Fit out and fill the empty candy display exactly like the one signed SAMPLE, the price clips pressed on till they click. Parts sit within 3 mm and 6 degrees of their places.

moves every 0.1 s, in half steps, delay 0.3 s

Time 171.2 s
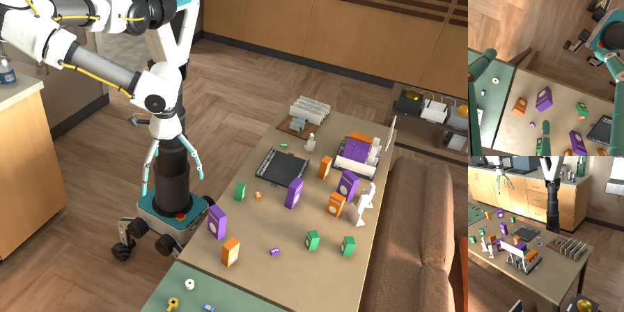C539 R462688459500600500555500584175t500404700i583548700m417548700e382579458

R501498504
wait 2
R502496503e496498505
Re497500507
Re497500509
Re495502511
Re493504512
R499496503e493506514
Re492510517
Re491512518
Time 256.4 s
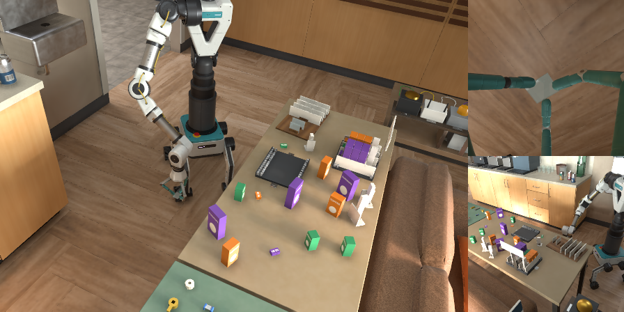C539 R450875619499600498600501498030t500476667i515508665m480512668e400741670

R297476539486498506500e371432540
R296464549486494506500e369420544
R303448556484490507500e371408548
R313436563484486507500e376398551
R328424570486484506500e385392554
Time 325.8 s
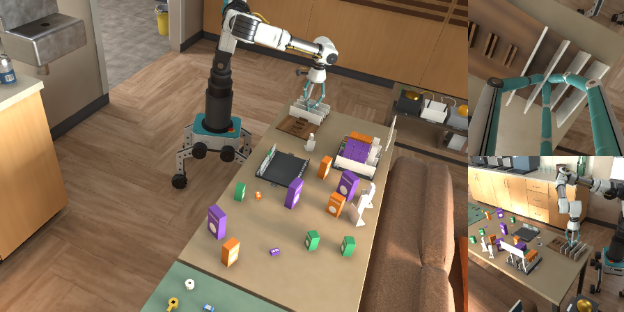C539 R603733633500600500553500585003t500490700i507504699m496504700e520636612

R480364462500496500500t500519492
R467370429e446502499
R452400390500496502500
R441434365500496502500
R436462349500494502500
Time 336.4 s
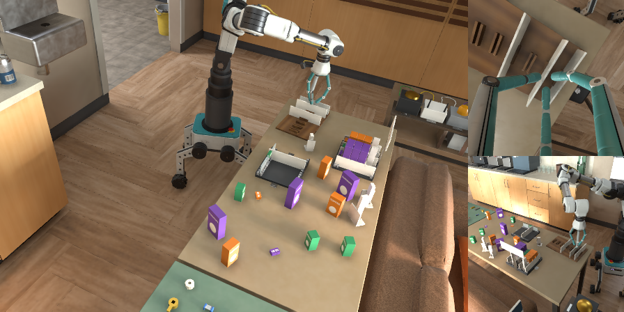C539 R609730641500600500553500585020t500484700i515508700m486509699e527630615

Rt500506500i495497500m504498500
Rt500506500i495497500m504497500
Rt500501499i499499499m504497500
Rm504497500
Rt500500499m505497500
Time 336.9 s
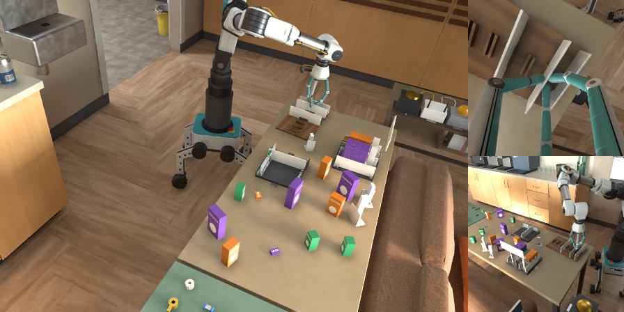C539 R609733641500600500553500585007t500492700i508506700m491506700e528631615

Rm505497500
R498494502t500503499i496498499m504497498
R498480502t500512495i487492494m512491493
R498460502t500519492i479487490m520486488
R496422498t500521491i478486489m523485487
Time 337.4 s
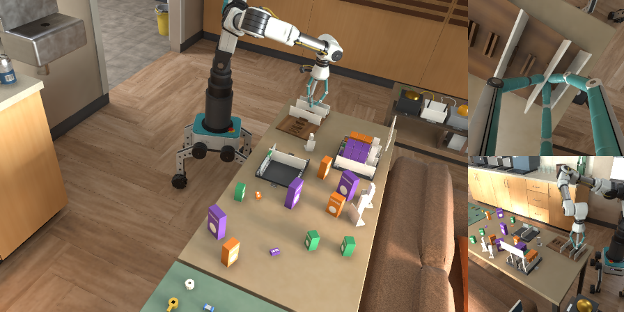C539 R609733641500600500553500585004t500490700i508505699m495504700e528631615

R493388491m522484488e470484503
R483368467500498500500i478486489m521484488e454492498
R470370438e441510491
R455398404500496502500t500519492e430538480
R442430377500496502500
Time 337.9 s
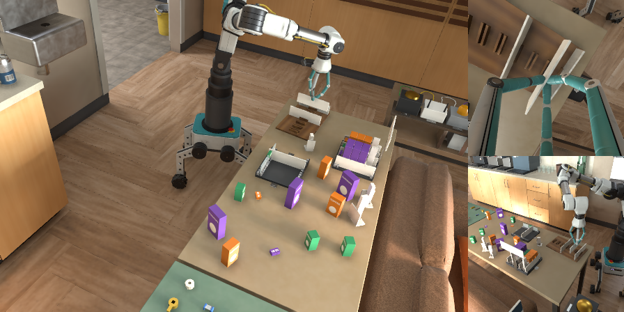C539 R608719640500600500553500585000t500492698i505504698m497504699e524628615

R435460359
R432476352500496502500
R432486350498496504500
R432488348498494504500
R430488348
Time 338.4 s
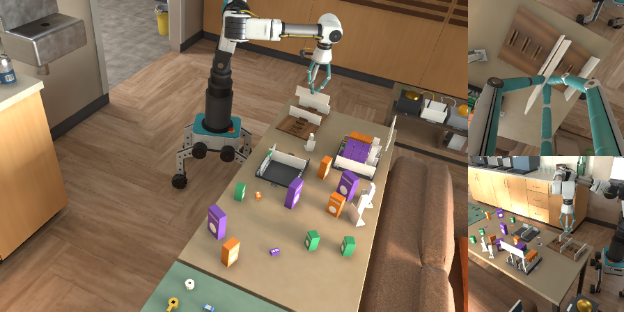C539 R598705617500600501551499586000t500492698i505504698m497504699e509639611

R427488346498496502500
R427486346498496502500m520483488
R429486346498496502500
R430486348498496502500
R430488348498496502500
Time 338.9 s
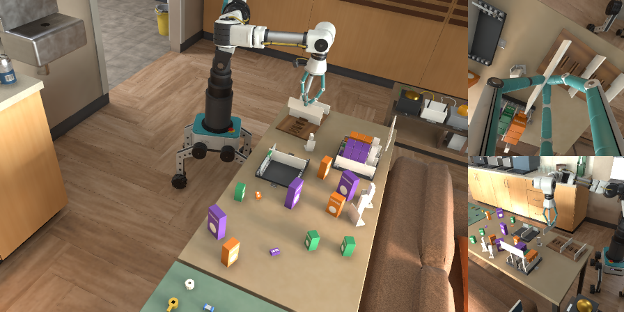C539 R586703587499600502548499588000t500492698i504504698m497503699e501641611

R430488348498496502500
R432488352498496502500
R438500369498496502500
R445510389
R451522406496496500500
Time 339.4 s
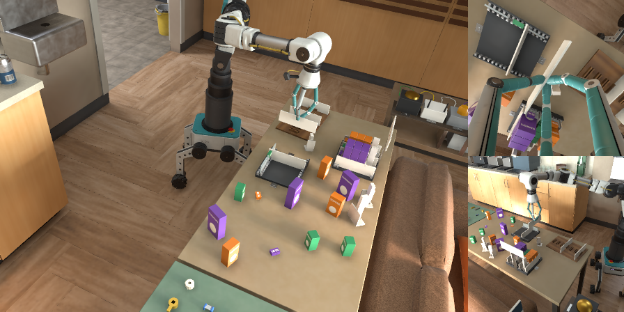C539 R573701557498600503546499589000t500492698i504504698m496503699e504641611

R461550421
R468582437
R474594458498498502500
R482582478
R489552495m520482488
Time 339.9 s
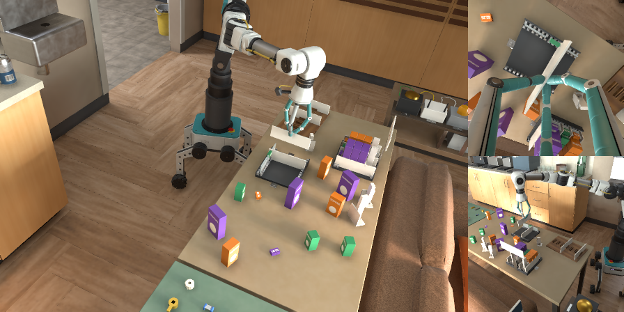C539 R565705539497600502544499590000t500492698i504504698m496503699e512642610

hold
hold
hold
hold
R491504513500498500500
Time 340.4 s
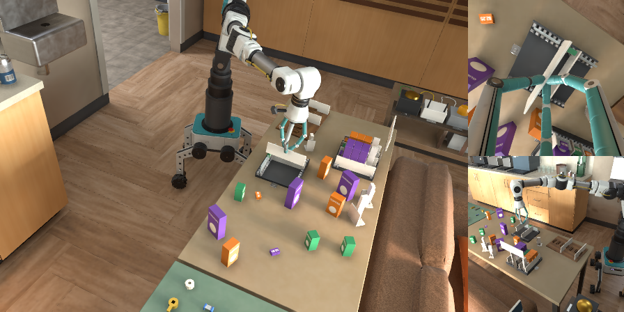C539 R563719533496600502543500590000t500492698i504503698m496503699e516649609

R490512517500496500500
R492524517
R494532517
R493536513
R495534513
R495528513
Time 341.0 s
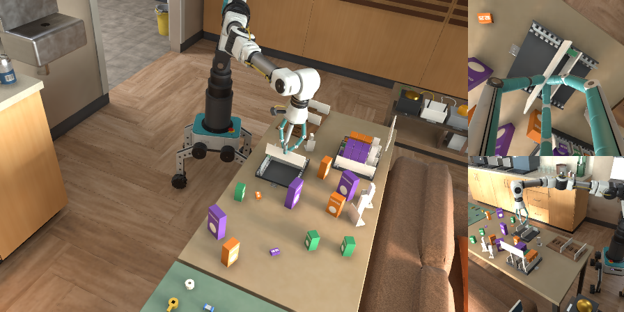C539 R563721534496600502542500591000t500492698i504503698m496503699e514651608

R495522514t501519492i479487489m519481488
R493518515
R493514513
R493510511
R495508511
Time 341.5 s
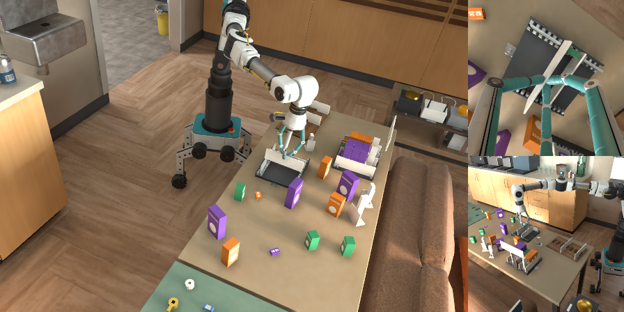C539 R563728535496600502542500591000t500492698i504503698m496503699e513654608

R497504508
R499500508
R493498507498500498500
R491498509498500496500
R489502511497500492500
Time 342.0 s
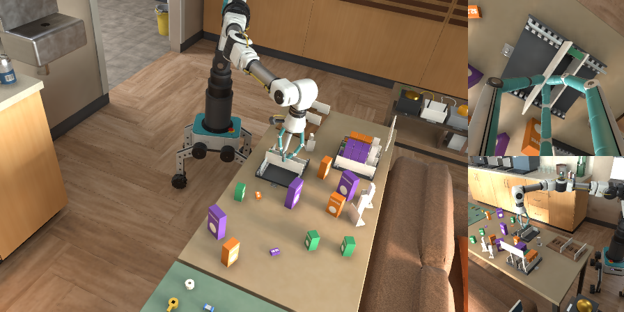C539 R563730534496600502542500591000t500492698i504503698m496503699e514654608

R493506515e478520500
R495510514e484518501
R495510514
R493510513
R491510511t500511496i488493494m511490494
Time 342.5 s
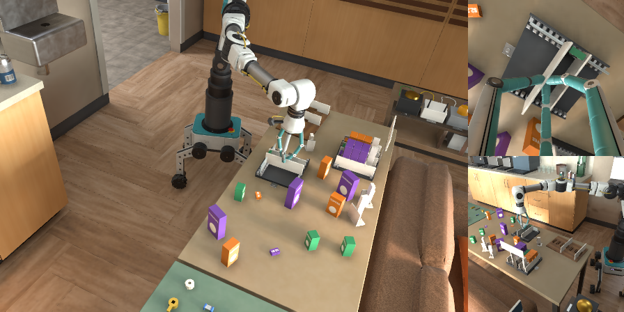C539 R563731534499600501542500591000t500492698i504503698m496502699e510656608

Rt500501500i499499500m501499500
R493508509t500499500i501500500m499500500
Rt500499500i501501500m499500500
Rt500499500i502501500m499500500
Rt500498500m499501500
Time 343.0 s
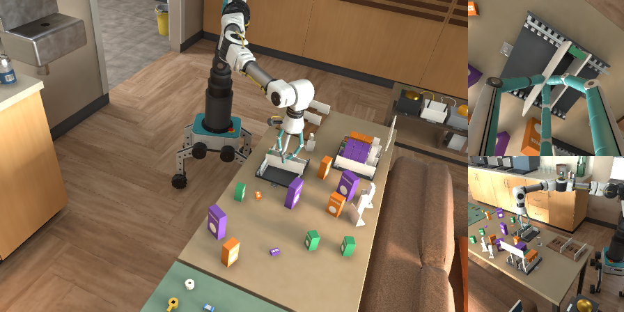C539 R563732535499600500542500591001t500491698i504504698m495503699e509656608

Rm499501500
Ri501500500
Ri502501500m496502500
Ri503501501
Rt500500501i504501501
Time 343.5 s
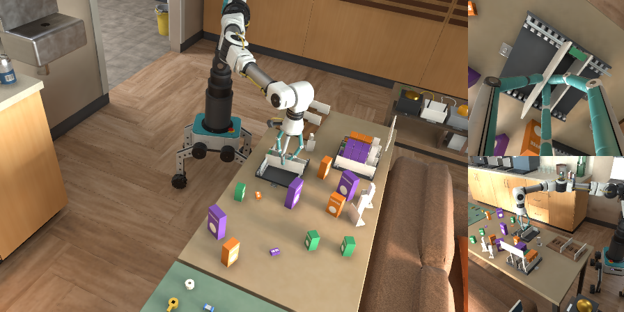C539 R563733535499600501542500591007t500487699i507505698m493505699e510656608

Rm498501500
hold
Rt500499500
hold
hold
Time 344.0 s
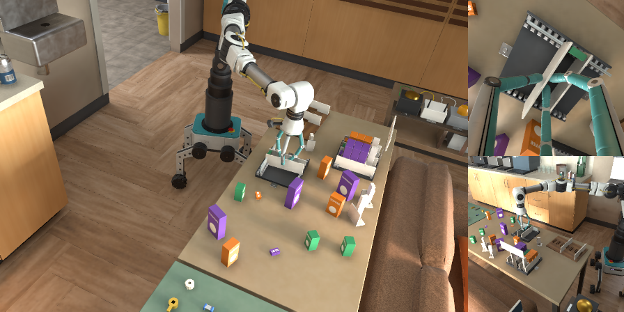C539 R563733535499600501542500591014t500486700i511506699m488507699e510656608

R493490509498502498500
R493484509
R493478507
R493478507498502498500
R495482507
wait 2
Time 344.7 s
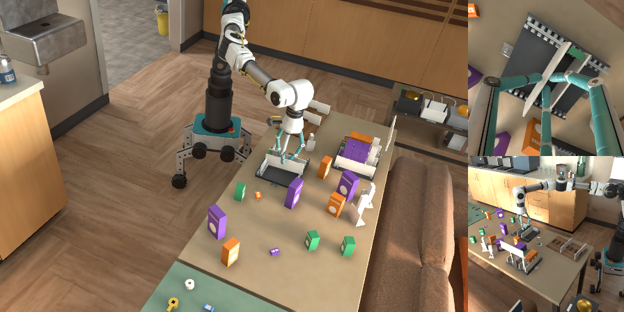C539 R563731534500600500542500591014t500486700i511506699m488507699e509655608

Rt500503500i499499500m502499500
Rt500505500i497498500m504498500
Rt500505500
Rt500505500i496498500m504497500
Rt500500499i496498500m504497500
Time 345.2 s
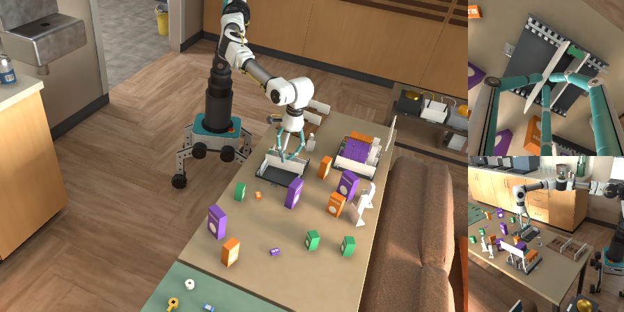C539 R563730534500600500543500590012t500488700i511506699m489507699e508654608

Rt500500499i496497500m500499500
Ri496497500m499500500
Rt500501500i496497500
Rt500507498i491494496m510494496
Rt500515494i483489490m520488491
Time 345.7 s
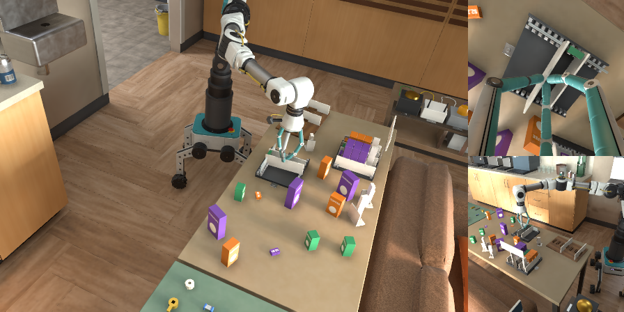C539 R563730534500600500543500590005t500489699i505504700m492505700e508654608

Rt500521491i476485486m526485487
R495494509
R495492509
R495490509
R495488509
hold
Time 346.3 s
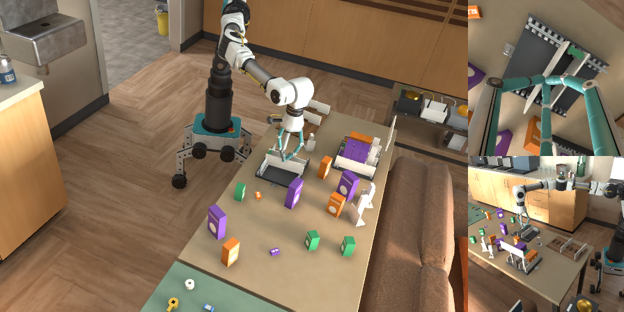C539 R563730534500600500543500590000t500492698i503503699m496503699e508654608

hold
hold
hold
hold
R493498511500498500500
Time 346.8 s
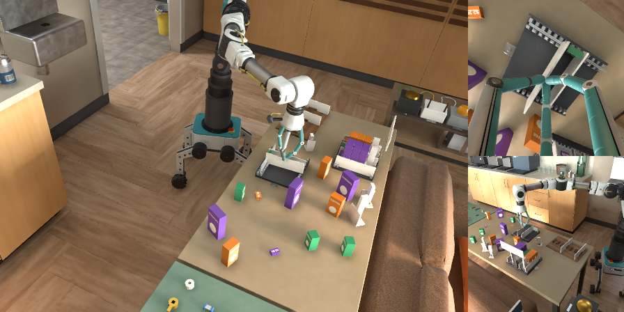C539 R563728534500600500543500590000t500492698i503503699m496503699e508653608

R489498513500496500500
R489498513502496500500
R487498511
hold
R491500509500498502500
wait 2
R495496509500500500500
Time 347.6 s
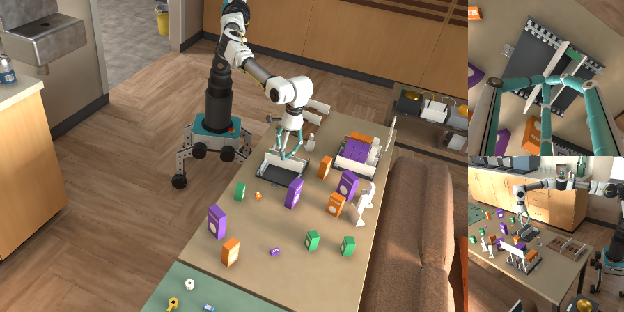C539 R562729535500600501541499591000t500492698i503503699m496503699e508653608

hold
hold
hold
hold
hold
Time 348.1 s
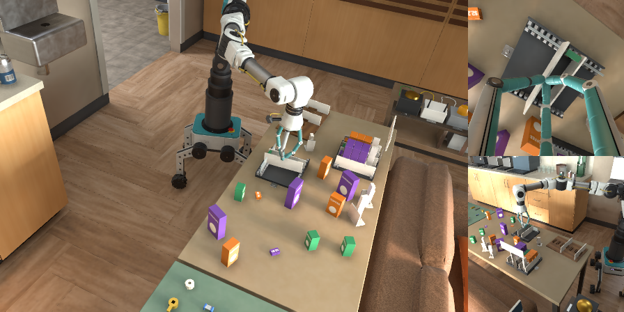C539 R562729535499600501541500591000t500492698i503503699m496503699e508653608

R499498508500500502500
R497502508503500506500
R497504508503500508500
R495506507505500510500
R497506508503500508500
R499504508503500508500
R503506510503500506500
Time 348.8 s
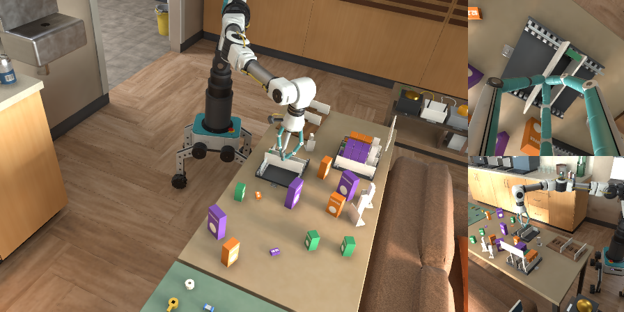C539 R562729535496600502541500591000t500492698i503503699m496503699e512656608

R501506510
Rt500509497i488492495m512492495
R497506510t500499500i499500500m500500501
Ri501500500m499500500
Rt500499500i501500500m499500500
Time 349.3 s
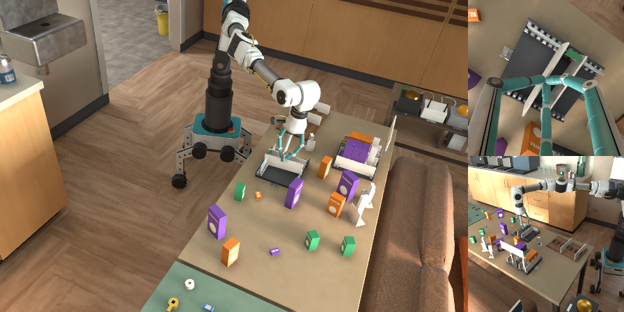C539 R562730535492600504541500591000t500492698i504503699m496503698e518654608

Rt500499500i501500499m499500499
Rt500498500i502501500m498501500
Rt500498500i502501500
Ri501501500
Ri504502500m497501500
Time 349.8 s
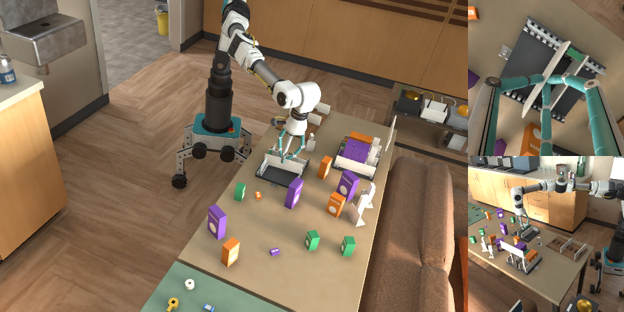C539 R563731535492600504541500591006t500488699i507505699m493505699e518654608

Ri504501500m497501500
Rm497501500
Rt500500501
hold
hold
hold
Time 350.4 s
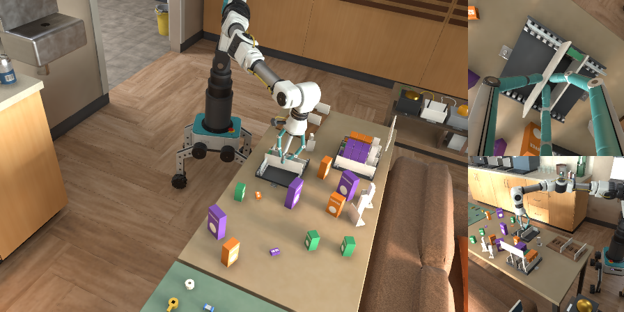C539 R563731535492600504541500591013t500487699i511507699m489506699e518654608

hold
R491494511500500496500
R489494511497500494500
R489498515497500492500t500499500e463548493
R492500517497498492500e461580496
R495500514495500490500e472614497
R499498512493502489500e476616502
R493496511491506487500e472600505
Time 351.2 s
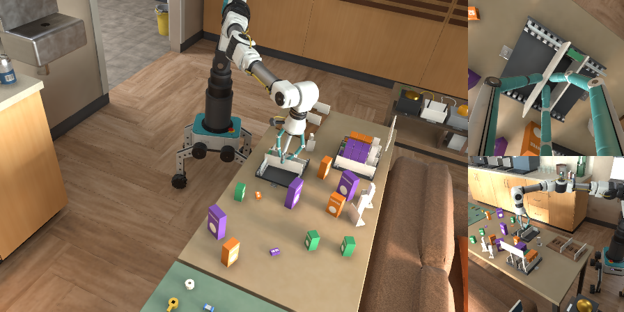C539 R562731535495600503541499591013t500487700i511507699m489506699e513659607

R485494507489508487500
R484490505491506489500
hold
hold
Rt500502500i499499500m501500500
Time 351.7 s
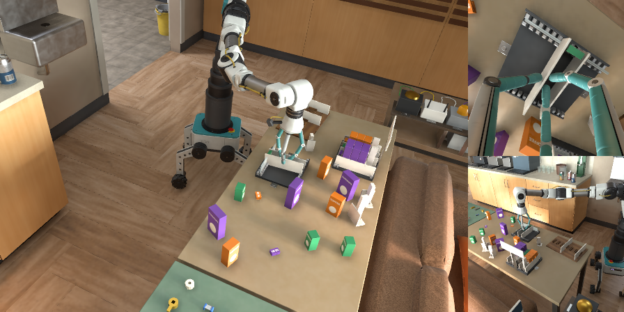C539 R563732536502600499543500590014t500486700i511507699m489506699e507678608

Rt500505500i496498500m503498500
Rt500505500
Rt500505500i496498500m503498500
Rt500501500i496497500m504498500
Ri500499500m504497500
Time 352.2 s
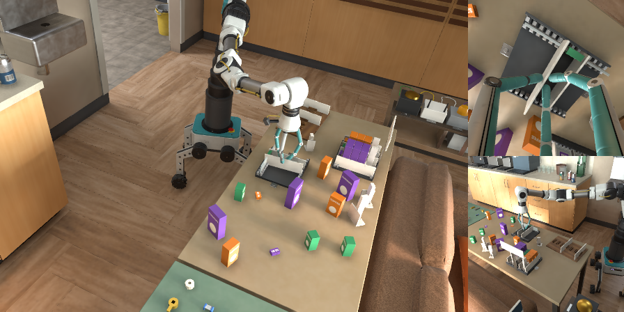C539 R562731535505600497543500590008t500490700i509505699m491506699e506680608

Rm504497500
Rm504497500
Rt500508497i491494496m507495496
Rt500516494i481489492m516490492
Rt500523490i474484487m524485486
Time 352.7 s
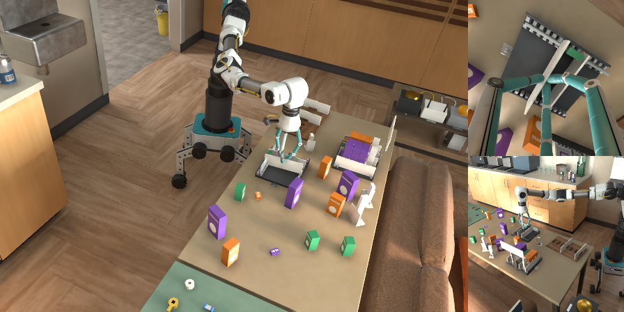C539 R562731535505600497543500590005t500489700i508505700m495504700e506680608

R497496506i476485488
R497494506i476485487
R497490506t500520492
R497488506
hold
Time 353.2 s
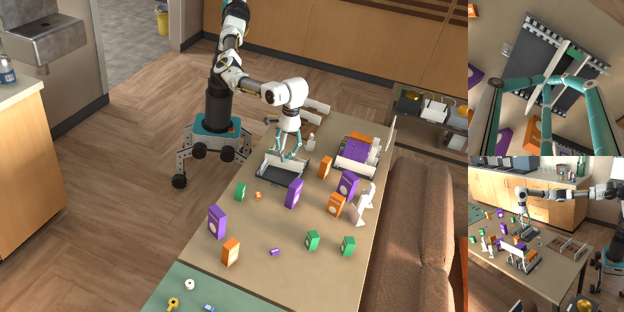C539 R562731535505600497543500590000t500492699i504503699m496504699e507680608

R497492506
hold
hold
hold
hold
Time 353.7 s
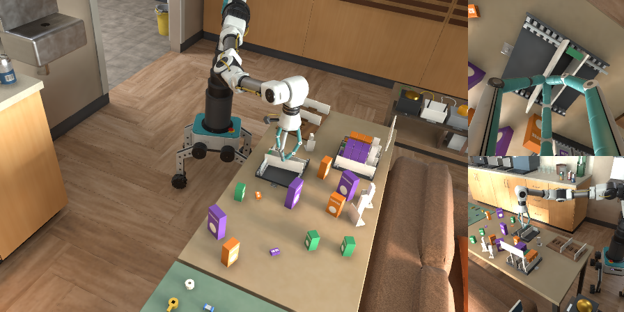C539 R563730535505600497543500590000t500492699i504504699m497504699e507679608

hold
R495496509
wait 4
Rt500512495i485491493m514491493
Rt500502499i497498499m502498499
Rt500499500i501500500m499500500
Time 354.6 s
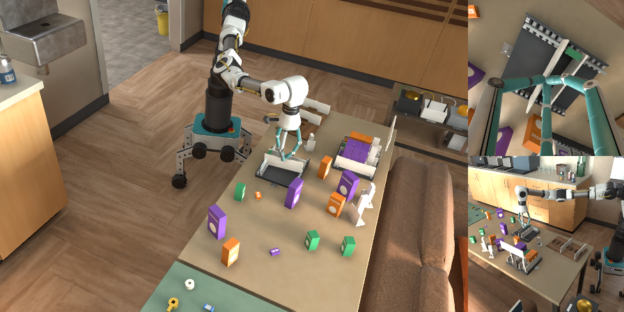C539 R562730536505600497543500590000t500492699i504504699m497504699e506679608

Rt500499500i501501500m499501500
Rt500499500i502501500m499501500
Rt500498500i502501500m498501500
Rt500493500i506503500m493503500
Ri507503500m493503500
Rt500497500m494502500
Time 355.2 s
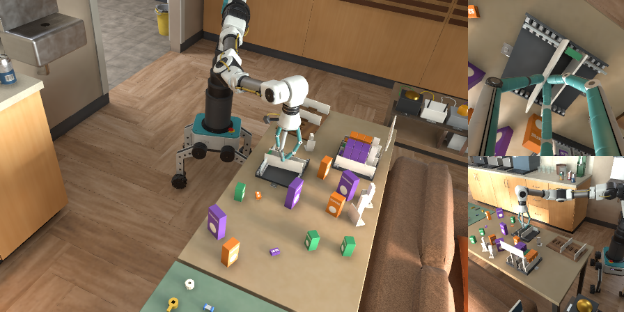C539 R562730536505600497543500590006t500489699i507506699m494506699e506679608

hold
R497494506
R497488506
R497478506
R497468506
R497466506
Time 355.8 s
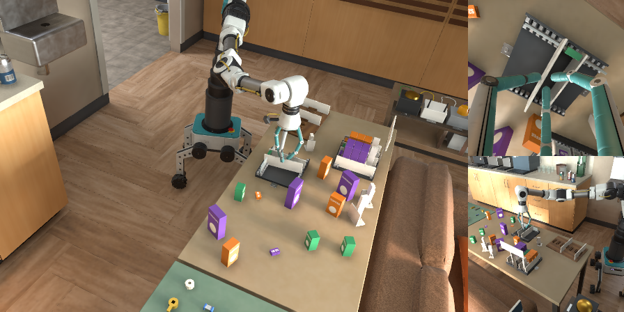C539 R562730536505600497543500590019t500484699i514509699m486508699e506679608

hold
hold
hold
hold
hold
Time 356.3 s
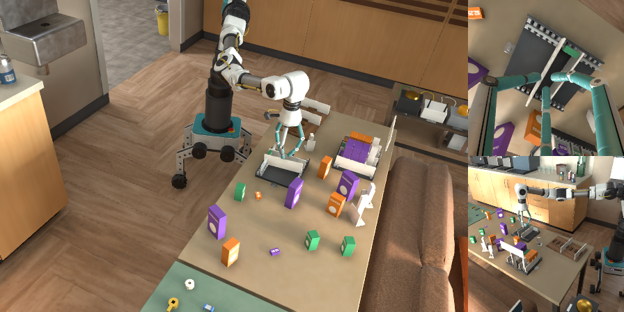C539 R562725536505600497543500590019t500484699i514509699m486508699e507677608

R495496507
R491496509 B501498502
R487496511500502500500 B501496503
R483498514 B501494504
R477500516 B502493504
R472498520500502500500 B502492505
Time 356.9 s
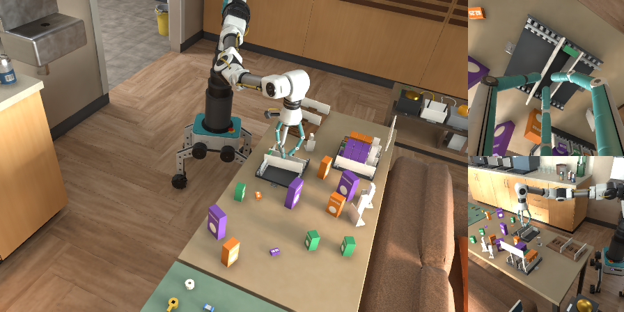C539 R563724536505600497543501590019t500484699i514509699m486508699e507678607

R470498523500504500500 B503490506
R464498525 B503489507
R462496527500504500500 B504488508
R458500529500504500500 B503487509
R456496531500506500500e467528510 B504486509
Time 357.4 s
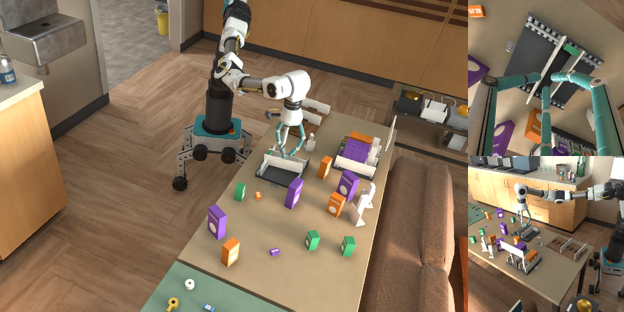C539 R563725535505600497543501590019t500484699i514509699m486508699e507684604

R454498531e457518510 B504486509
R452498532500506500500e448508509 B504486509
R451496534e446500506 B504486509
R451494534500506500500e440498510 B504486509
R453494533e444496510 B504486509
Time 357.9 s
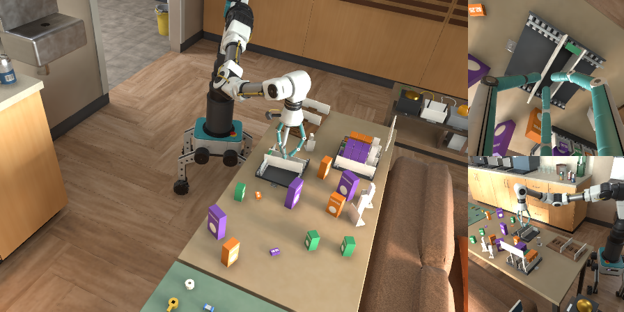C539 R564725535505600497543501590019t500484699i514509699m486508699e506690599

R455496531502506500500e446496511 B503486509
R455496531e452498511 B503486509
R456498528502504500500e456498510 B503487508
R462496526500504500500e460500510 B504489508
R464496524500504500500e464500510 B503490507
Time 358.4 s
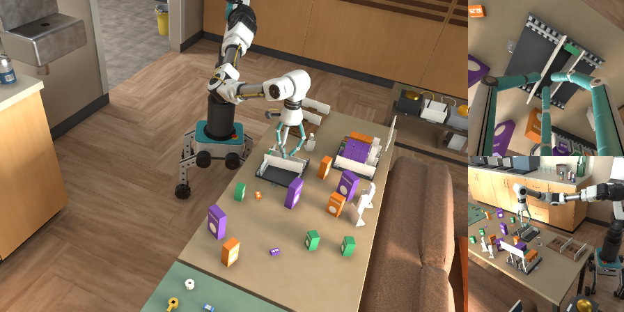C539 R563725535505600497543500590019t500484699i514509699m486508699e501691594

R470494524500504500500e470498508 B503491506
R472496520e474498508 B502493505
R476498516e480498506 B502494504
R484496514500502500500e486498504 B501496503
R486496510 B501497501
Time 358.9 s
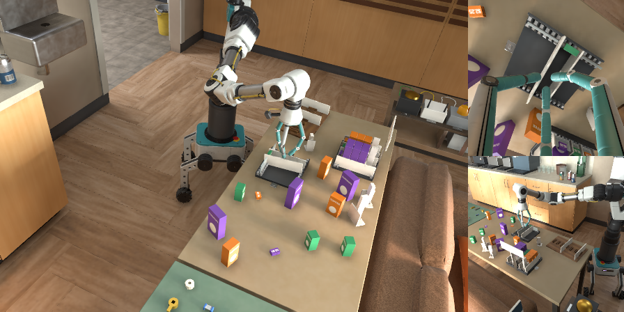C539 R563725536505600497544500590019t500484699i514509699m486508699e498691591

hold
hold
hold
hold
R498490502498500498500
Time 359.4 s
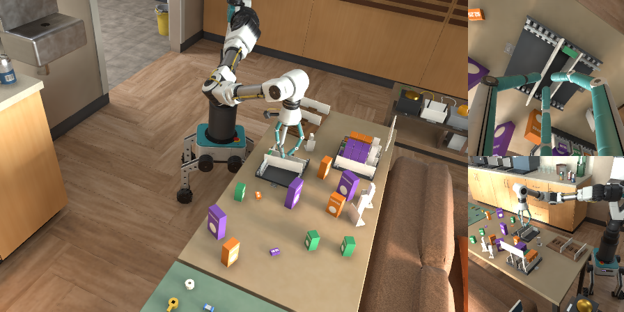C539 R562725536505600497544500590019t500484699i514509699m486508699e496691591

R496480502496500494500e490494502
R494464504494500488500e478486503
R494448504492500482500e464478507
R492434506491500476500e464484509
R492422506487500472500e466492511
R492414506487500470500
R492412506485500470500
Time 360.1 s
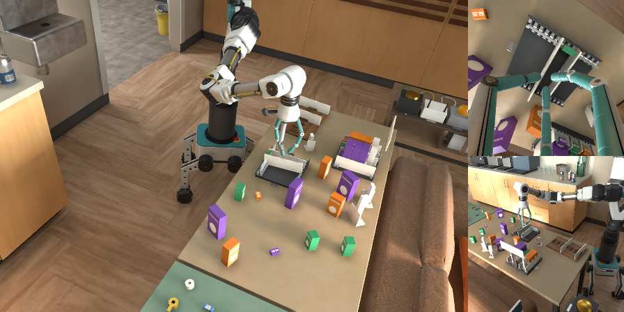C539 R562720536511599494544500590019t500484699i514509699m486508699e492689592

R492416506487500470500
R492426506487500474500
R494442504490500480500
R496458504492500486500e488500506
Re488494504
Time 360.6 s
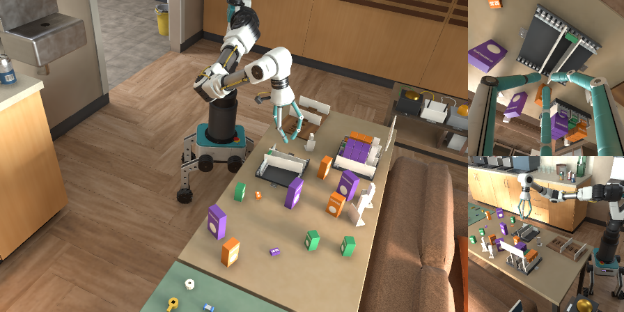C539 R562706536528595486544500590019t500484699i514509699m486508699e487690594

R498486502
hold
R500494502500500498500
hold
hold
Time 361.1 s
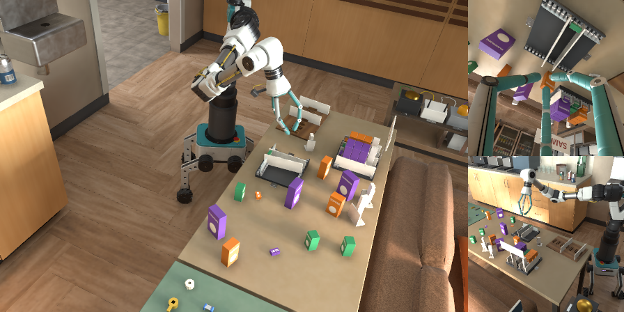C539 R562697536538591482544500590019t500484699i514509699m486508699e485691595

hold
R498498502
R498498500
hold
R500498500
hold
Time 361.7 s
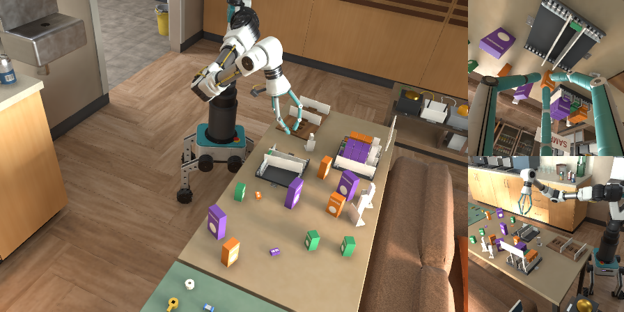C539 R562697536538591482544499590019t500484699i514509699m486508699e485691595

R500498502
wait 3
R504500502500498500500
R510504504500496502500
R522508507498492504500e518502492
R532512509498490506500e528504489
